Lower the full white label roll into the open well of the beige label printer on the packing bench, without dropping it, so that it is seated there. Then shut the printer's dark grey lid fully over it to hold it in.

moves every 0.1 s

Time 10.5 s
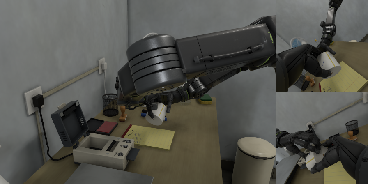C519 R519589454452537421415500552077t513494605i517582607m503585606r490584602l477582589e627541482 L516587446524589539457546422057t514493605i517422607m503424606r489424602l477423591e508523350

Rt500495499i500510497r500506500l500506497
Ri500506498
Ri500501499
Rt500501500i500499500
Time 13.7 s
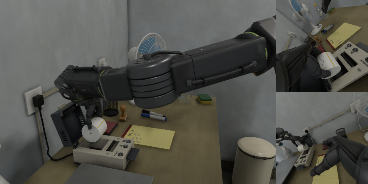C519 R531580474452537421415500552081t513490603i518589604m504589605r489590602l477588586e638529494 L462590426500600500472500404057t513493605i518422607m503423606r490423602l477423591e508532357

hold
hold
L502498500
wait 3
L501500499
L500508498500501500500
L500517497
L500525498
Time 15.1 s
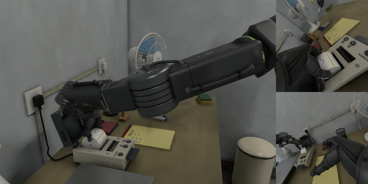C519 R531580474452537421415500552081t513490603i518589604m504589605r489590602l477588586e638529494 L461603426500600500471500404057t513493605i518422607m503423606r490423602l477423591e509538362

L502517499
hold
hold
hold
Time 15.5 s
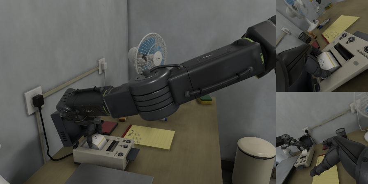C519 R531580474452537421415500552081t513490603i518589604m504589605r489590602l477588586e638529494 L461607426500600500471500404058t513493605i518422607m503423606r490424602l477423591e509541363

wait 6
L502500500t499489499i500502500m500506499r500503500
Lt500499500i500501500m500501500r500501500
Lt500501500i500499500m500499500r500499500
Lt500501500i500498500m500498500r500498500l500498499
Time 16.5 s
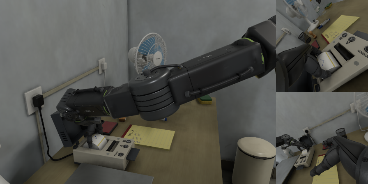C519 R532580474452537421415500552081t513490603i518589604m504589605r489590602l477588586e638529493 L461607426500600500471500404059t513494605i518422607m503423605r489423602l477423591e509541364

Lt500501500i500497500m500498500r500497500l500497499
L501499499t500502500m500497500r500497500l500496499
Lt500510500i500496499m500495500r500494500l499494497
Lt500510500i500493498
Lt500507500i500491497
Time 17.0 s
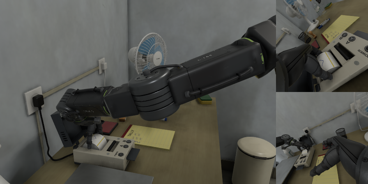C519 R531580474452537421415500552081t513490603i518589604m504589605r489590602l477588586e638529493 L461607426500600500471500404074t513503605i518416606m503418605r489417602l477420590e509541364

Li500495499
hold
hold
L502494500i500501501
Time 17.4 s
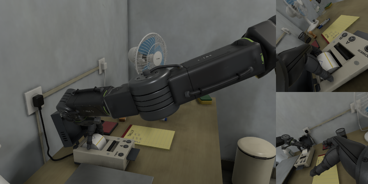C519 R531580474452537421415500552081t513490603i518589604m504589605r489590602l477588586e638529494 L461607426500600500471500404079t513505605i518412604m503417605r489416602l477419589e509541364

L502483500i500502501
L501471499501497500500i500504501
L501459499501491500500i500504501
L501455500500485500500t500497500i500504500m500504500r500505500l500501500
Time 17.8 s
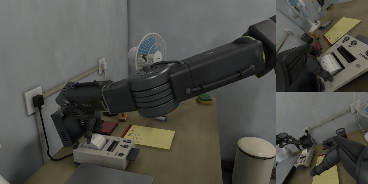C519 R531580474452537421415500552081t513490603i518589604m504589605r489590602l477588586e638529494 L461600426500600500474500403077t513505605i518415606m503417605r489416602l477419589e508537360

L501457501500480500500i500504500
L501463501500478500500t499497500i500504500r500504500
L501467501501477500500t499500500i500499500m500501500
L500469501501477500500t500492501i500503501m500502500
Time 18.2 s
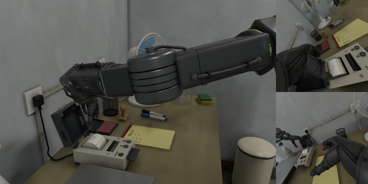C519 R532580474452537421415500552081t513490603i518589604m504589605r489590602l477588586e638529494 L460587426500600500498500400069t513502605i518419606m503420605r489420602l478422591e508527352

L498471502501476500500t500498500i500501500m500501500
L496473503500476500500t500494501i500504501m500502500
L493475504500476500500t500487500i500507500m500504499
L489478505500477500500t500503499i500498499m500499500
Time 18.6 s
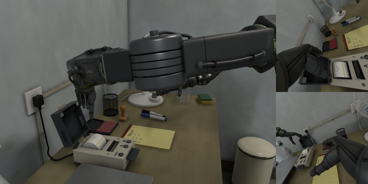C519 R532580474452537421415500552081t513490603i518589604m504589605r489590602l477588586e638529493 L459579427500600500525500403060t513495606i517423606m503423605r489420602l478422591e509520348

L485482507501477500500t500501499i500498499m500499500
L481486509501476500500t500509498m500497500
L477491510500476500500t500505499
L474494512500476500500m500499500
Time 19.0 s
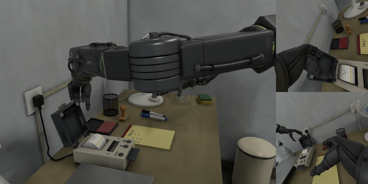C519 R531580474452537421415500552081t513490603i518589604m504589605r489590602l477588586e638529493 L453574430500600500549500413065t513499604i518421605m503421605r489420602l478422591e508522350

L470498513500476500500
L467500514500477501500
L467501514500477501500
L471502513500480501500
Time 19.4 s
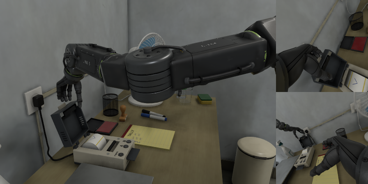C519 R531580474452537421415500552081t513490603i518589604m504589605r489590602l477588586e638529494 L442574435500600500570500429067t513501604i518421605m503421605r489420602l478422590e507529360

L477501511500484501500
L485500508500489501500
L492500504
hold
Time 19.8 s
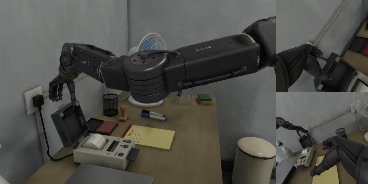C519 R531580474452537421415500552081t513490603i518589604m504589605r489590602l477588586e638529494 L435574438500600500580500440067t513501604i518421605m503421605r489420602l478422590e506532369

L500499500499499500500
hold
L502499500
hold
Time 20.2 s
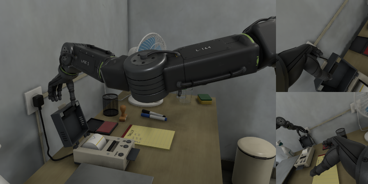C519 R531580474452537421415500552081t513490603i518589604m504589605r489590602l477588586e638529494 L435574438500600500581500441067t513501604i518421605m503421605r489420602l478422590e506533370

hold
hold
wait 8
L505506497e501500496
L509513496t500498500i500501500m500502500r500501500l499499500e502500491
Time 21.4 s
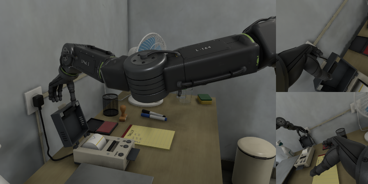C519 R531580474452537421415500552081t513490603i518589604m504589605r489590602l477588586e638529494 L435576438500600499581499441067t513501604i518421605m503421605r489420602l478422590e506533370

L514517494t500494501i500502500
L518515493t500497500m500502500r500503500l499501500
L521506493t500494500i500502500r500503500
L524496492t501485500i500507501m500504500r500506500l500504501
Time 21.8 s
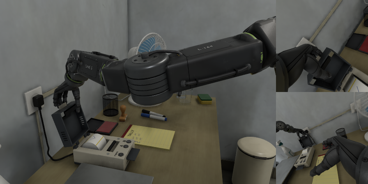C519 R531580474452537421415500552081t513490603i518589604m504589605r489590602l477588586e638529494 L441580436500600500581500441060t513495605i517423605m503423605r490423602l477423591e506532364

L527489491t500498500i501500500m500505500r500504500
L531486490t500494500i500504500m500502500r500504500l500503501
L535487488t500487498i500508500m500503500
L538491487t501482497i499511500m500503500
